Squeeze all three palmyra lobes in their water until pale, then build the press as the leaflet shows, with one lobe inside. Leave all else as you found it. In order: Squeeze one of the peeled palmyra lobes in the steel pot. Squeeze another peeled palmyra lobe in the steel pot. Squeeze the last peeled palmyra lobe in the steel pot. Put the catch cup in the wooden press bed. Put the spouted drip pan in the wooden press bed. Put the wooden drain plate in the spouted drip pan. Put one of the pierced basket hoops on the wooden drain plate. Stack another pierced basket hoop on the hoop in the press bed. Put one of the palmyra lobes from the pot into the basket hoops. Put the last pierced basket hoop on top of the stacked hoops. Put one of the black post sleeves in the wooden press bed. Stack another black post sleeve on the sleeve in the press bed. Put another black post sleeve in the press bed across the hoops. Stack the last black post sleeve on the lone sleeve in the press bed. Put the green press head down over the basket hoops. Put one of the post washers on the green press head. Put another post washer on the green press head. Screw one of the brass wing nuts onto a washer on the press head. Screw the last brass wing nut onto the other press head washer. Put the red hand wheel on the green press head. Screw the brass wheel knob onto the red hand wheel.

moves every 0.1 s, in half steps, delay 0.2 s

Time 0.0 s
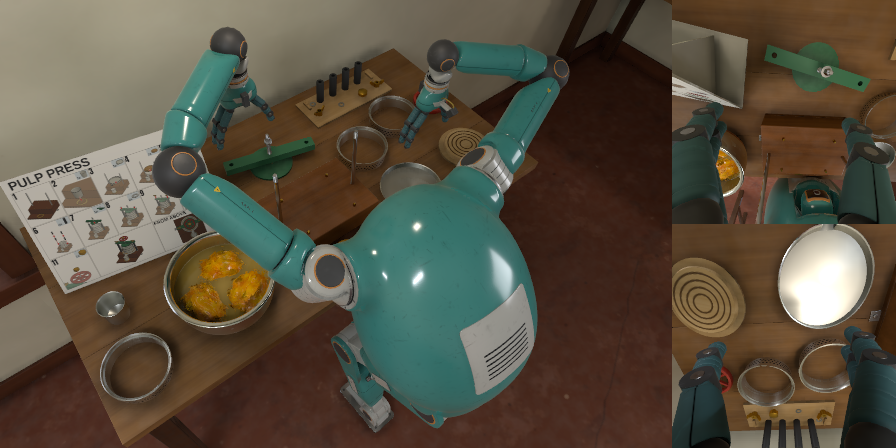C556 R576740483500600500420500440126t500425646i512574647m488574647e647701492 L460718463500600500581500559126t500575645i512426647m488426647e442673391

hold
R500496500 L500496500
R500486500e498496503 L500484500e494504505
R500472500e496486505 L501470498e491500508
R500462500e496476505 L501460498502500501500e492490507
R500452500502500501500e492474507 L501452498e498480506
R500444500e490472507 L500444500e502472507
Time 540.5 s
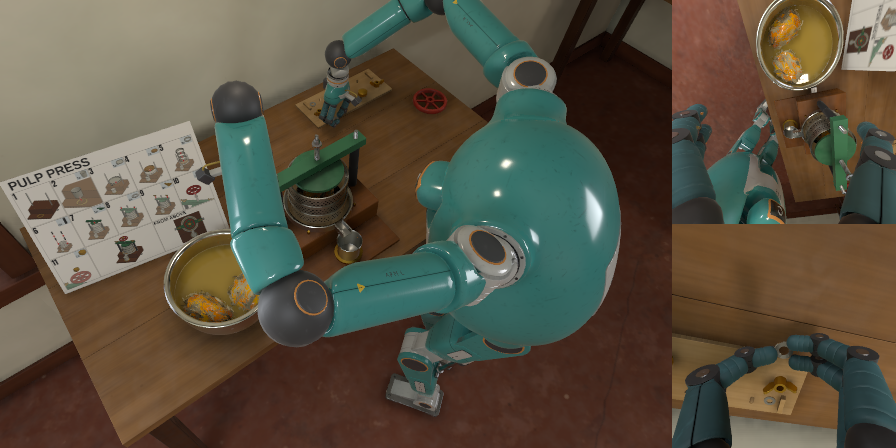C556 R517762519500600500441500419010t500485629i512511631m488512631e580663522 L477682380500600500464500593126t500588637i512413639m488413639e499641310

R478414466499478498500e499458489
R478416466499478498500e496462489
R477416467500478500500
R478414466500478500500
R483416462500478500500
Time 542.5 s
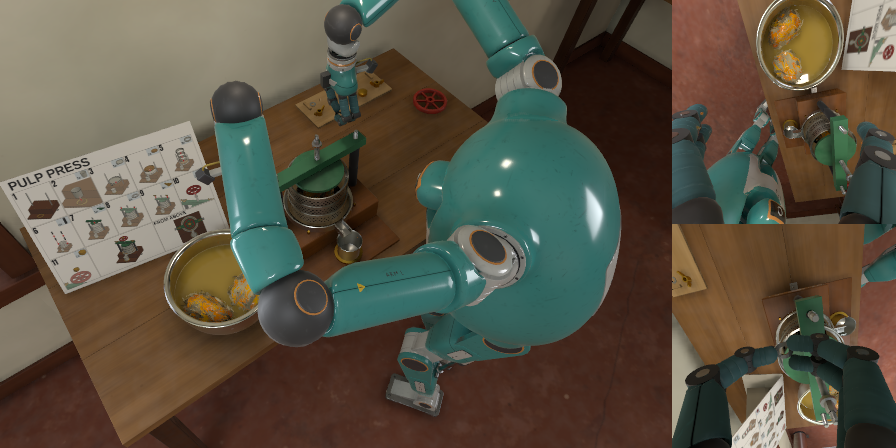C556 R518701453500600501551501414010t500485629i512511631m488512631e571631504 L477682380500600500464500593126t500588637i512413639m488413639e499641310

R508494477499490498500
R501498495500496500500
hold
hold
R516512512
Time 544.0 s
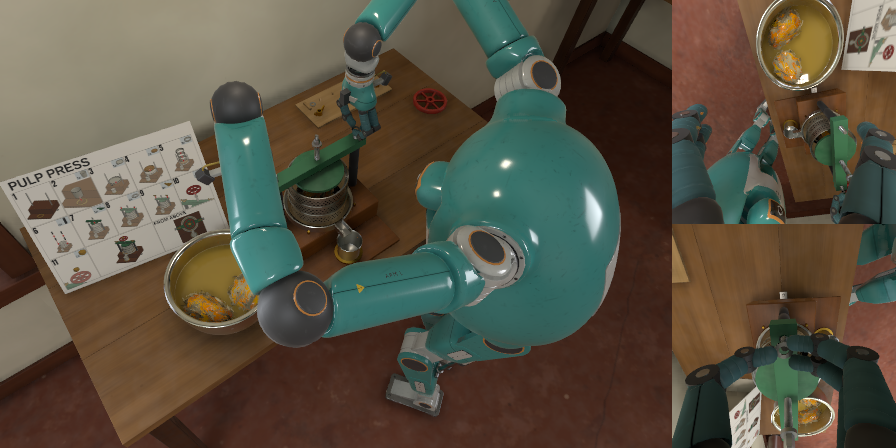C556 R527708451501600500559500420010t500485630i512511631m488512631e574634507 L477682380500600500464500593126t500588637i512413639m488413639e499641310

R500500500
hold
R500500500499500503500
R500502500e505496501
R500506500e502496499
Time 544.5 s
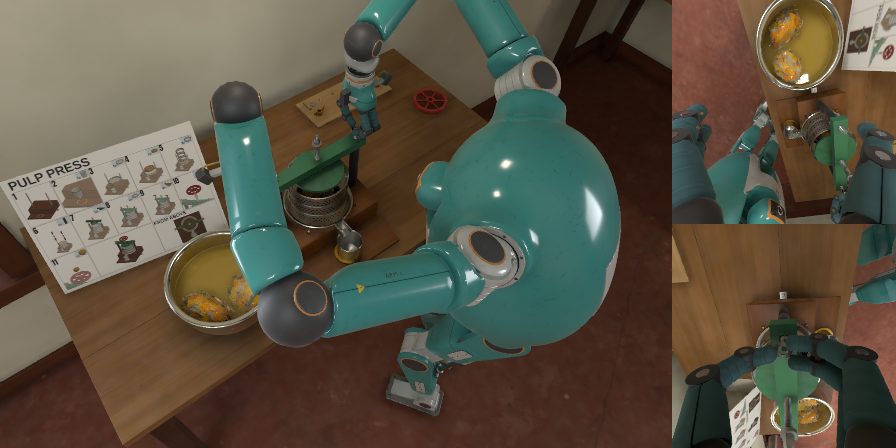C556 R527708451500600500560500420009t500484630i512510631m488511631e574634507 L477682380500600500464500593126t500588637i512413639m488413639e499641310

R500508500
R501508502
R501506502
hold
R500502500t500504498
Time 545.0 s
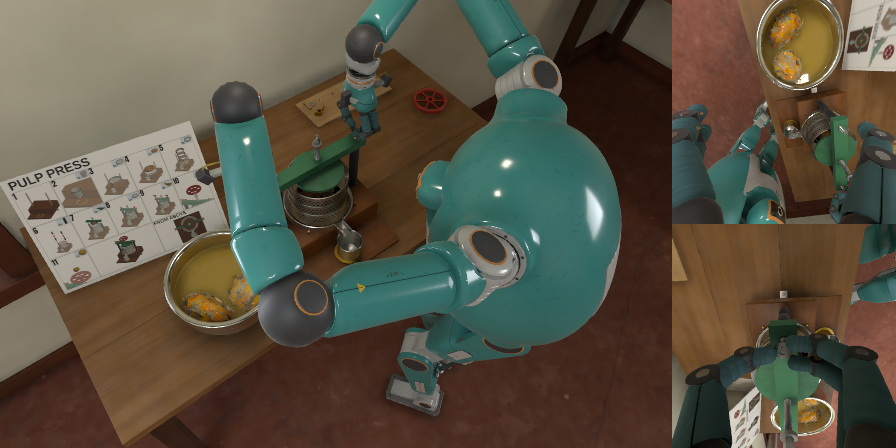C556 R527709451500600500560500420007t500485630i512509630m488510630e574634507 L477682379500600500464500593126t500588637i512413639m488413639e499641310

hold
hold
R498494501
R498488501
hold
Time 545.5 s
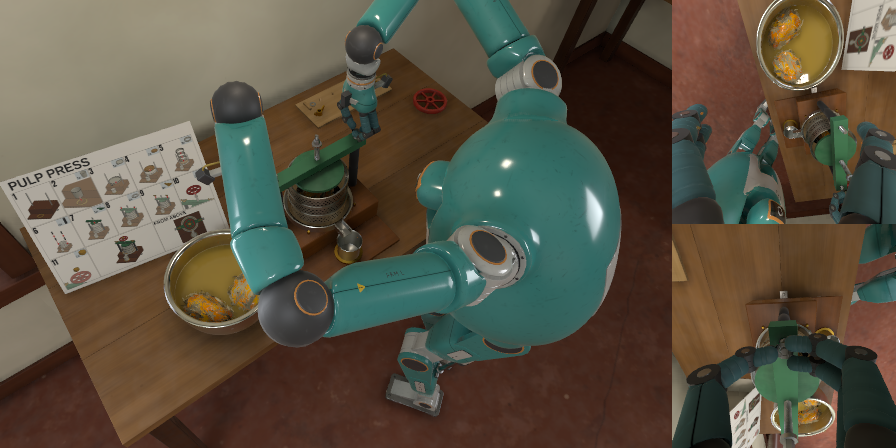C556 R527709451500600500560500420007t500485630i512509630m488510630e574634507 L477682380500600500464500593126t500588637i512413639m488413639e499641310

R500496500
hold
hold
R501500497
R501502497502502499500
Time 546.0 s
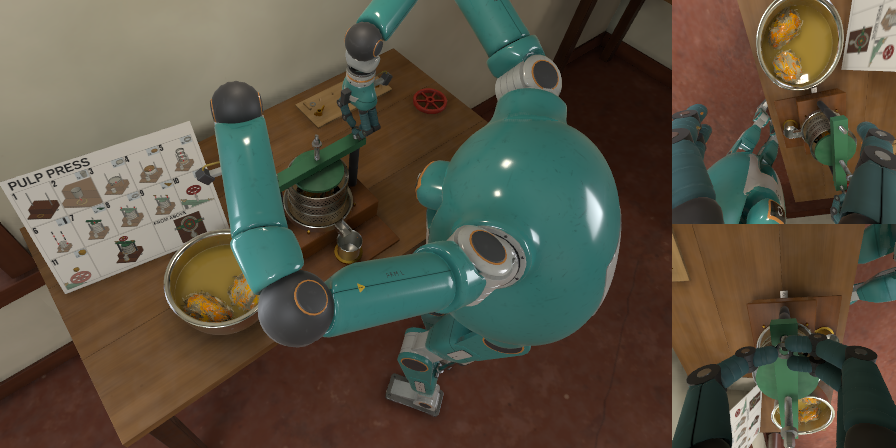C556 R527708451500600500559500420007t500485630i512509630m488510630e574633507 L477682380500600500464500593126t500588637i512413639m488413639e499641310

hold
R500502500500500500500
hold
hold
hold
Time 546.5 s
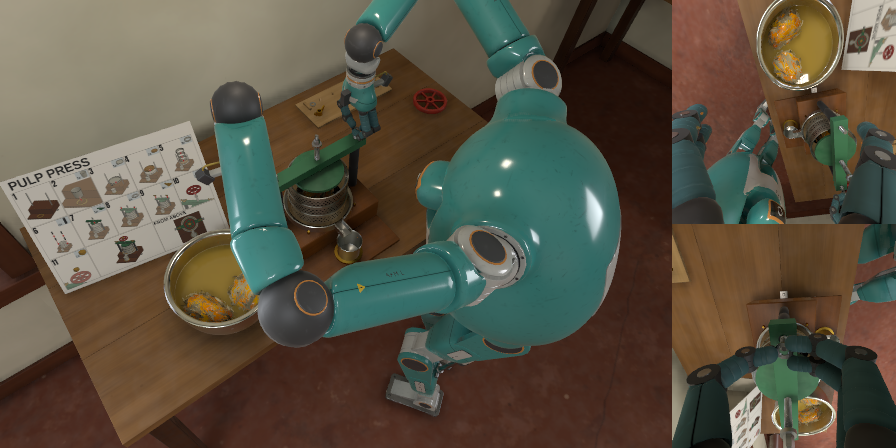C556 R527708451500600500559500419007t500485630i512509630m488510630e574633507 L477682380500600500464500593126t500588637i512413639m488413639e499641310

R500502500
R500504500
R500506500
R500506500
R500506500
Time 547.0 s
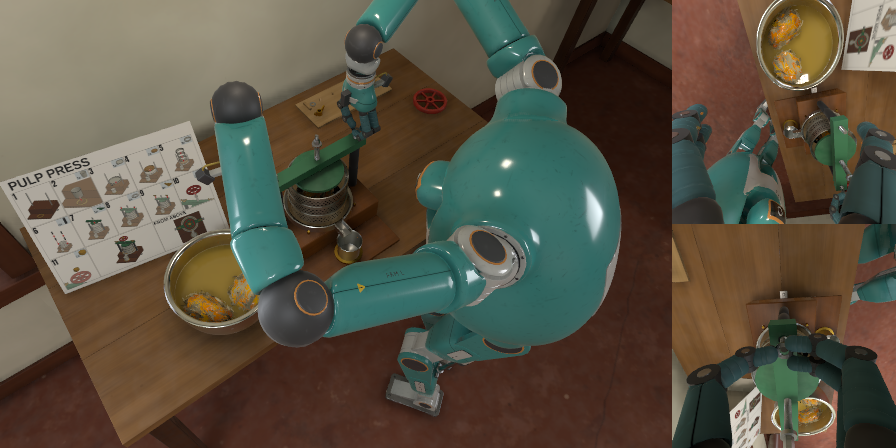C556 R527709451500600500559500419007t500485630i512509630m488510630e574633507 L477682380500600500464500593126t500588637i512413639m488413639e499641310

hold
hold
hold
R500510500
R500518500
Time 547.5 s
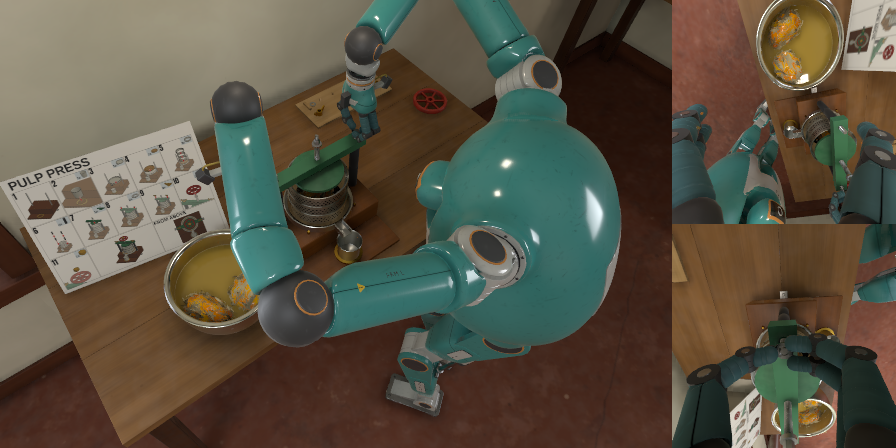C556 R527710451500600500559500419007t500485630i512509630m488510630e573634507 L477682380500600500464500593126t500588637i512413639m488413639e499641310

R500522500
R500520500
hold
hold
hold
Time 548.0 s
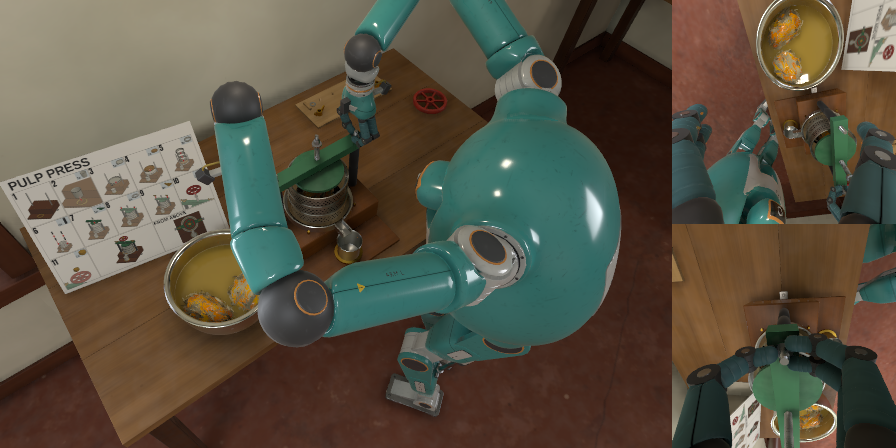C556 R527714451500600500559500419007t500485630i512509630m488510630e572636507 L477682380500600500464500593126t500588637i512413639m488413639e499641310

Rt500503498i500499499m500499499
Rt500498499i500505500m500504500
Rt500493500i500511500m500510500
Rt500491501i500512500m500511500
Rt500493501
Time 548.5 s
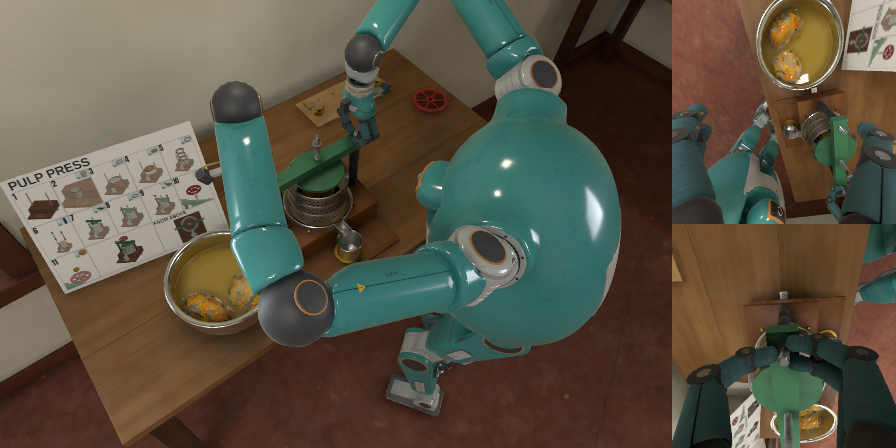C556 R527714451500600500559500419012t500484629i512513630m488513630e572636507 L477682380500600500464500593126t500588637i512413639m488413639e499641310

Rt500496500
Rt500498500
hold
hold
hold
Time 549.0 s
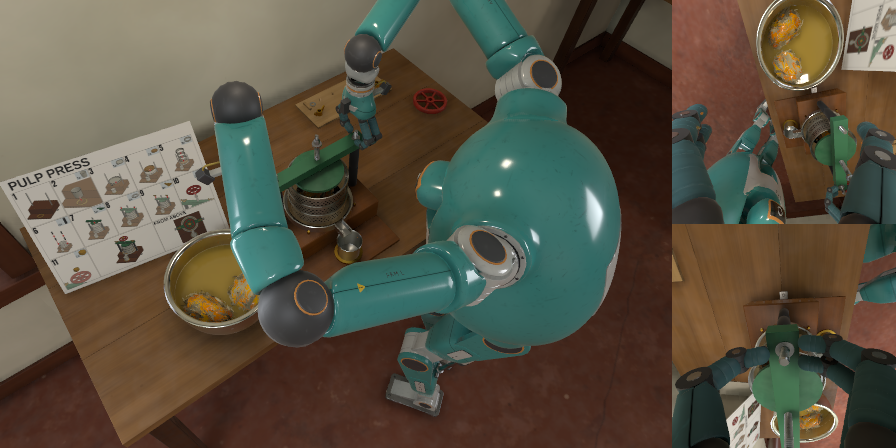C556 R527714451500600500559500419028t500477630i512522630m488522630e572636507 L477682380500600500464500593126t500588637i512413639m488413639e499641310

hold
hold
R500488500
R500470500e508484498
R500454500e516478496
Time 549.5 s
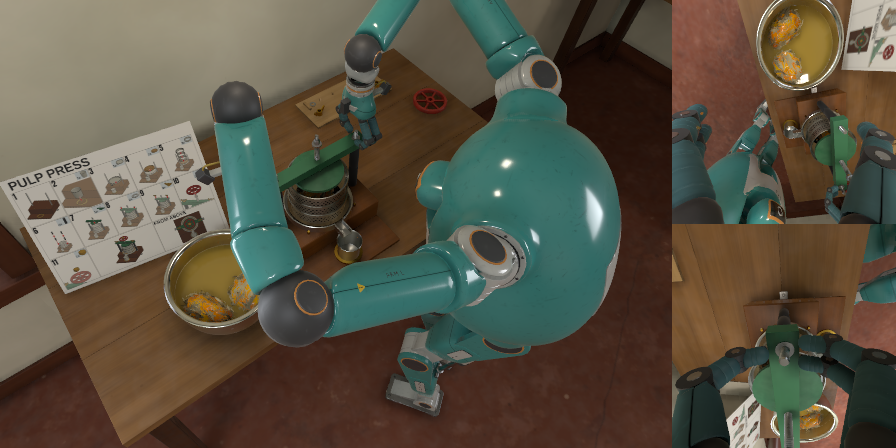C556 R527713451500600500559500419028t500476630i512522630m488522630e572636507 L477682380500600500464500593126t500588637i512413639m488413639e499641310

R502444499e518474495
R502446499
R500456500
R500472500
hold
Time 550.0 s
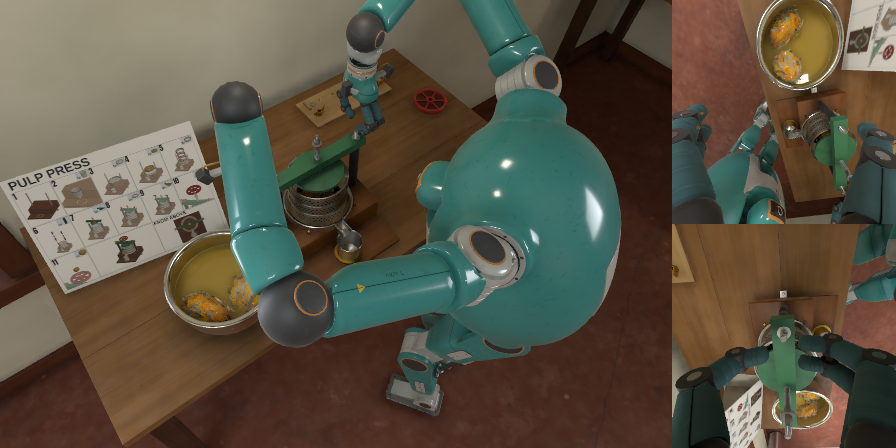C556 R527700451500600500559500419028t500476630i512522630m488522630e576630506 L477682379500600500464500593126t500588637i512413639m488413639e499641310

hold
hold
R493510525t500499499i500502500m500502500
R485520555
R478532586499502498500
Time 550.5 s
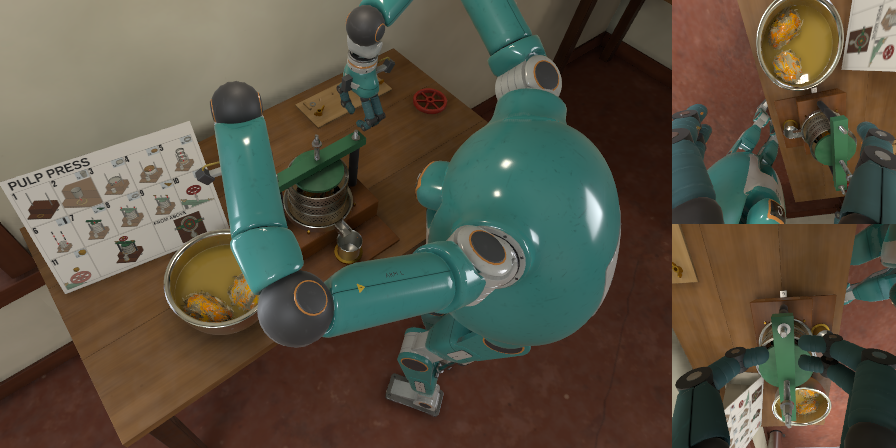C556 R527699453500600500559500419029t500476630i512522630m488522630e577630507 L477682379500600500464500593126t500588637i512413639m488413639e499641310

R472538604t500499500e529530534
R469544615500502500500
R468548613501502502500
R471556611
R471562606502502499500
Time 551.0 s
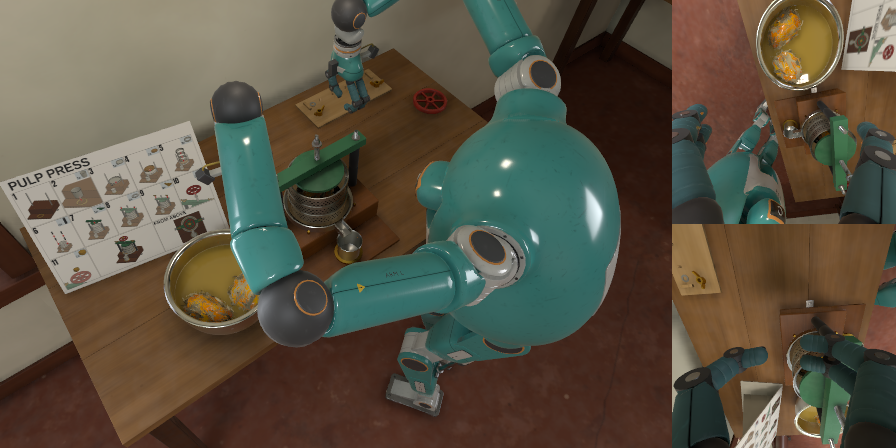C556 R519710479500600499558499418032t500475629i512524630m488524630e583640516 L477682379500600500464500593126t500588637i512413639m488413639e499641310

R472570604502504499500e499536514
R472576597e492534509
R474582591501502502500
R476586587
R478590586501502502500
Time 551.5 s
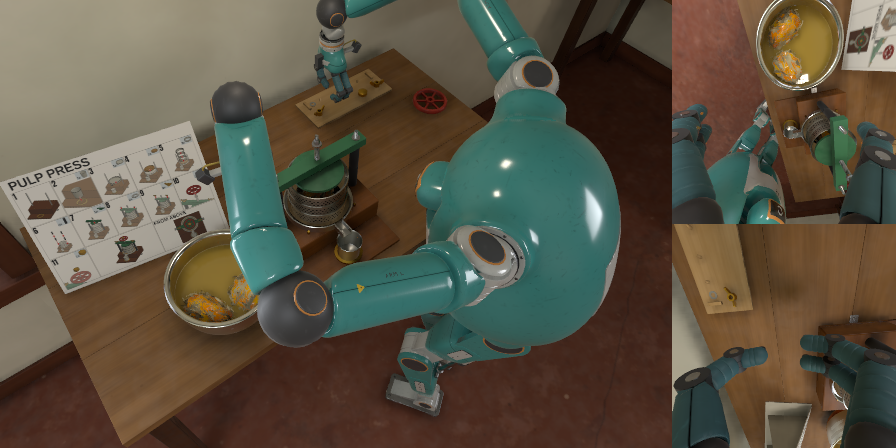C556 R512729506501600499556499417032t500475629i512524630m488524630e582651520 L477682379500600500464500593126t500588637i512413639m488413639e499641310

R476588583
R477584577500502500500e468554493
R481572568
R486554552
R492542534
